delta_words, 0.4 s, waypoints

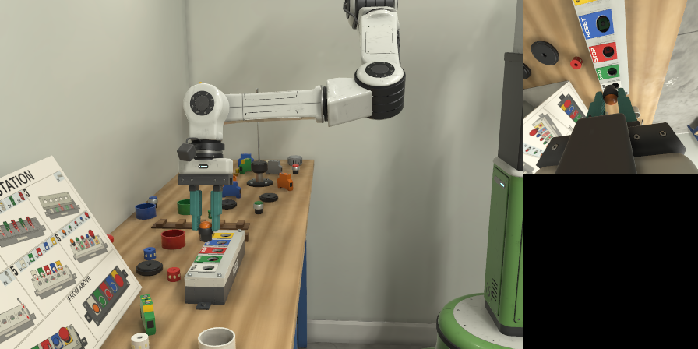R -114 332 995, -3 97 -24, 99 0 -12, 26. Base. Camera 459, -1 23 97, 100 3 0

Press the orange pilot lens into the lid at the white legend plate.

R right 4 down 9 near 33 tipaway 0 close 26 B500500500
